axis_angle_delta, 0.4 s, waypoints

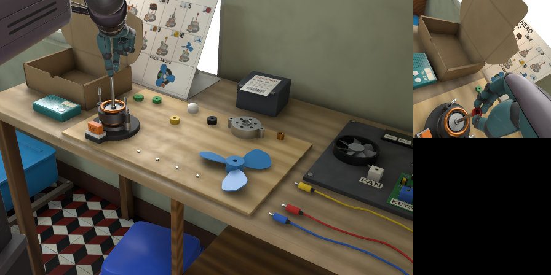R 471 -5 173, 5 5 -100, 98 21 6, 9, tips 14 33 124, 23 58 125, 6 56 125, -10 43 56, -22 42 51. Base. Camera -455 -411 583, 84 16 -51, 20 -98 3

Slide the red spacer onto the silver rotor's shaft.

position: 0.1 0.0 -4.4; gripper: 0.0; thumb: 0.1 1.2 -0.3; index: -0.1 -0.6 -0.2; middle: 0.0 -0.5 -0.2; ring: 0.0 0.0 0.0; little: 0.1 -0.1 0.1
base: 0.0 0.0 0.0
